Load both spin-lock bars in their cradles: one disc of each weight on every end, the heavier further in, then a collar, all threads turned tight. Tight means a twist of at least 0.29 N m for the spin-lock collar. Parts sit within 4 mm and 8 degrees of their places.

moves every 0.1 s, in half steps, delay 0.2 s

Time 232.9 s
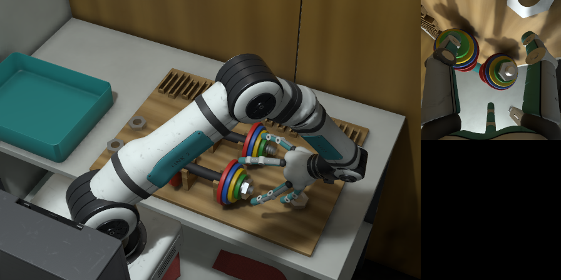C547 R526807510432560543432469434158t500412647i585473647m553572647r448572647l415473647e510689459

R518498497547502474500t500506499i490503499m494492499r506492499l509503499
R524498496553502463500t500505500i490503500m494492500r506492500l509503500
R525498497552502455500t500504500i490503500m494492500r506492500l510503500
R525500497547502448500t500505500i490503500m494491500r506491500l510504500
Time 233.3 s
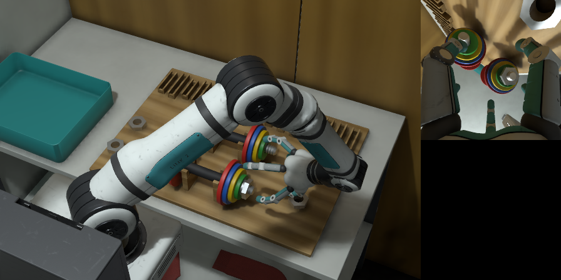C547 R528806511440557556429493430136t500425647i572477646m545562647r455562647l427476647e510688455

R525500497544502443500t500506500i490503500m494491500r507491500l511504500
R525498497538500438500t500507500i495502500m497496500r503496500l504502500
R525498497532500436500t500508500i496502500m497496500r503496500l504501500
R524498499524498432500t500502500i498501500m499499500r501499500l501500500
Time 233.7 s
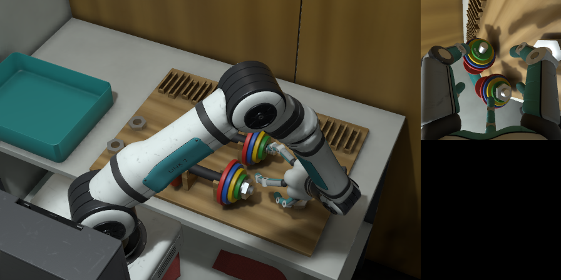C547 R535806511461551576436545437115t500431647i560480646m538551646r463552646l439480647e510686450

R524500499517498431500t500504500i486504499m491489499r508488499l514504499
R524498499510496434500t500498500i499500500m499499500r501499500l501500500
R521500499505496440500t500502500r499501500l499500500
R513506500503498456500t500503500l496499500
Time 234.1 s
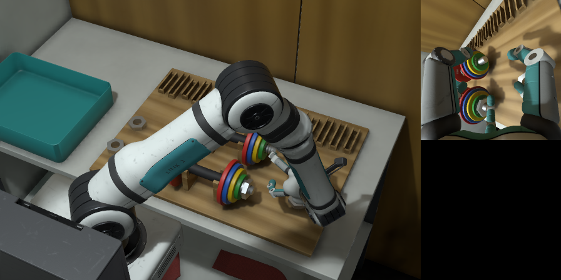C547 R542806511486550586469580449103t500437647i554483646m534547646r466547646l444482647e509683447

R506516499500498474500
R501528498
R500536500
R498528499
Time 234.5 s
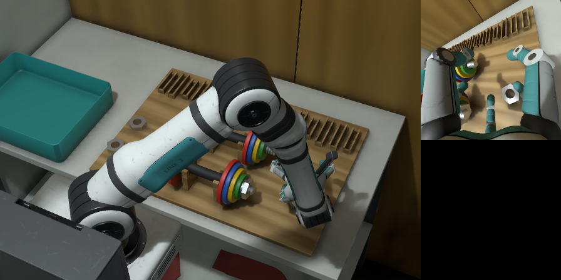C547 R546808511500550586499586450102t500440647i556482646m534547646r466547646l444482647e508682448

R498514499501500498500
R498504499
R498502499
hold
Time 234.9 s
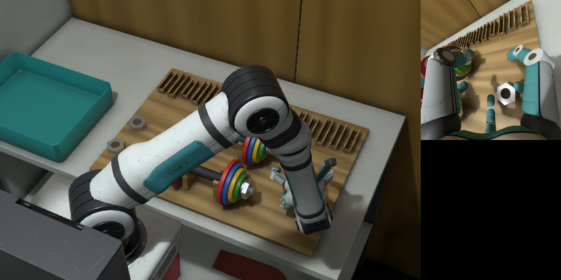C547 R546814511501550587499587450102t500441647i556482646m534548646r466547646l444482647e512687448

hold
hold
R495504496
R494510495499498502500
R495516496
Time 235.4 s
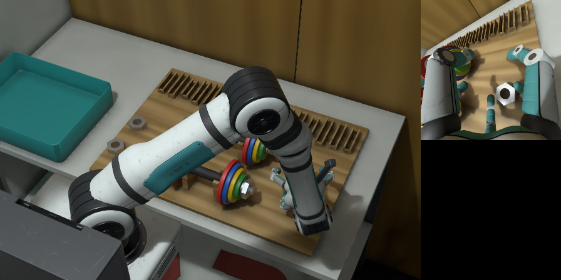C547 R546815511501550587500587450102t500441647i556482646m534548646r466547646l444482647e512688448

R497520497t500502500i498501500m499498500r501498500l502501500
R498520499t500505500i495502500m497496500r503496500l505502500
R498514499t500508500i492503500m495493500r505493500l508503500
R498508499t500510500i490503500m494491500r506491500l510503500
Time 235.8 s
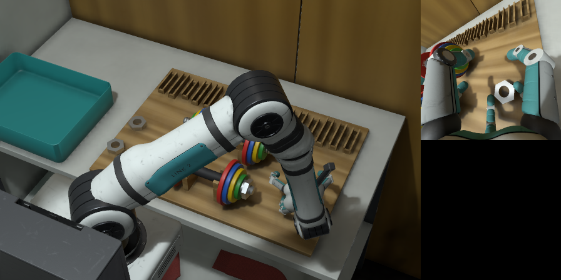C547 R545818511500550586500586450101t500441647i556482646m534547646r466547646l444482647e514690449

R498504496t500503500i496501500m497496500r503496500l505501500
R498502496t500511498i485505497m490487497r510487497l516505497
Rt500520494i472509491m481476490r519476490l528509490
R497500497t500527490i464512484m475468483r525468483l536512484
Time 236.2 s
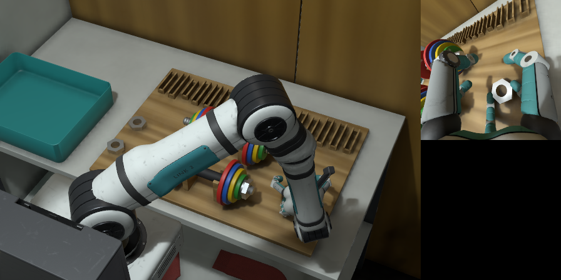C547 R546821510500550586500586450084t500451647i547485646m530540647r470540647l453485647e515693449

R498500496t500494502i509497503m499505502r500505502l490497503
R498502496m499517505r501517505
R498502496m499521505r501522506
Rm499511501r502513501
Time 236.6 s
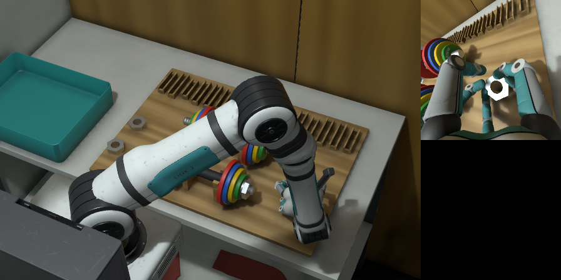C547 R546822510500550586500586450051t500471641i520494638m529521642r471520642l480494638e515693449

Rm497508500r503508500
Rm496505500r504505499
Rm495502500r505503500
R498498499r505501500
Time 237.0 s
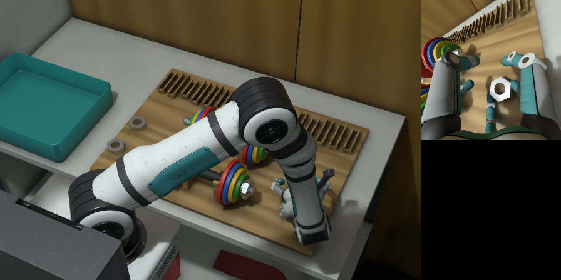C547 R546822510500550586500586450082t500454647i543486646m530541647r470541648l457486646e516693448

R498488499m495500499r506500499
R497480500502500501500m494499499r506499499
R497480503501504508500m494497499r507497499
R499488507500510518500m493496499r507496499
